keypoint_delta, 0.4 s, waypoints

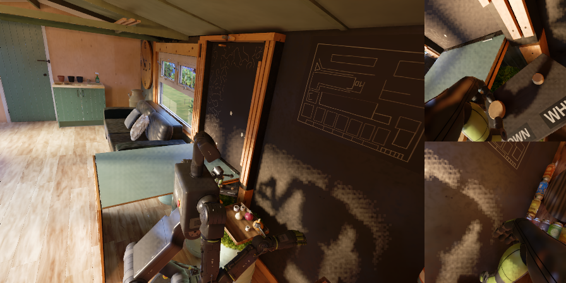R 518 831 839, 70 63 32, 66 -75 3, 70, tips 15 4 124, 21 89 125, 4 90 125, -12 90 122, -28 92 108. L 174 981 1503, 0 100 0, -23 0 -97, 18, tips 17 -23 108, 17 -67 108, 6 -45 63, -10 -43 56, -22 -42 51. Base. Camera 1761, 4 37 93, 99 -11 0

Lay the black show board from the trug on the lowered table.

R500500500503496501497503500t500499500i500500500m500499501r500500500l500500500 L428501645514500514484500484t501485493i503516492m500500500r500500500l500500500 B500500500
